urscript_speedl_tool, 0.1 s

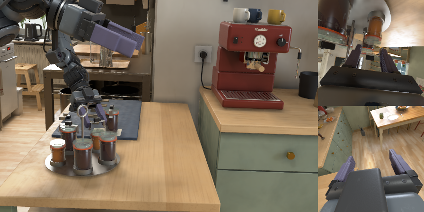R -45 75 661, 93 36 -8, -8 -1 -100, 94. L -197 395 1149, 46 57 -68, 82 1 57, 51. Base. Camera 1302, 1 28 96, 100 -4 0

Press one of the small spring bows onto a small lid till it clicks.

speedl(in_tool([0.000, 0.000, 0.000, 0.00, 0.00, 0.00]), a=5) # right
rq_move(0) # right
speedl(in_tool([0.018, 0.005, 0.015, 0.00, 0.00, 0.00]), a=5) # left
rq_move(144) # left
set_base([0.000, 0.000, 0.00])
